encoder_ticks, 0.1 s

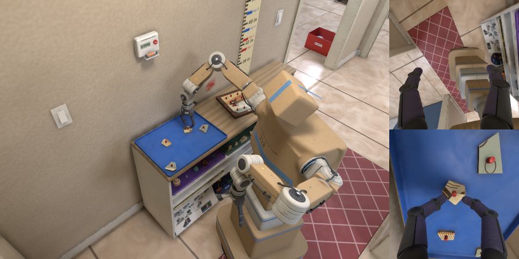R joints -39 126 8 99 -48 19 2, 354 -535 55, 0 0 -100, -51 86 0, 31, tips 0 -24 146, 0 24 146. L joints 119 25 -97 113 -83 22 -92, 366 161 182, 1 0 -100, 0 -100 0, 126, tips 0 75 146, 0 -74 147. Torso joints 417. Base. Camera 740 697 1286, -24 -67 -70, -95 32 1
1606,3477,2143,3172,1501,2264,2072,31,0,-24,146,0,24,146,3397,2332,942,3332,1102,2298,1000,126,0,75,146,0,-74,147,417,0,0,2048

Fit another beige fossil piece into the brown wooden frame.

1596,3475,2144,3171,1508,2258,2072,24,0,-19,146,0,19,146,3397,2332,942,3332,1102,2298,1000,126,0,75,146,0,-74,147,417,0,0,2048
